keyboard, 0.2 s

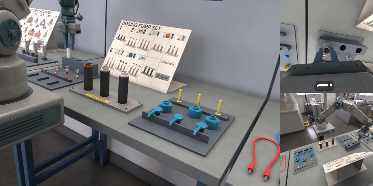R -344 227 1172, 0 100 0, 94 0 -35, 24. Base. Camera 339, 3 36 93, 100 -8 0

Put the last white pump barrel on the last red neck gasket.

> r27 x5
